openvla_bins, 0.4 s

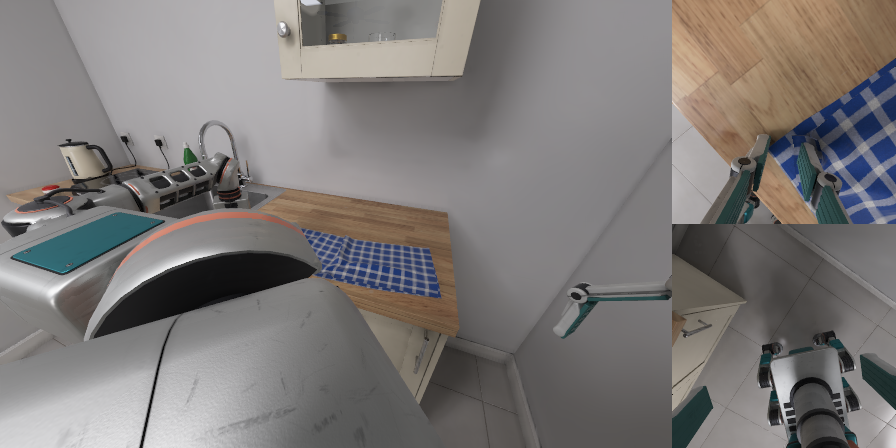R 316 172 220, 0 86 51, 41 47 -78, 144. L -321 71 773, 0 86 51, 94 -17 29, 32. Camera 1392, 0 -86 -51

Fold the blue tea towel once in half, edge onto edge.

128 128 128 128 128 128 255 106 129 119 128 128 128 56
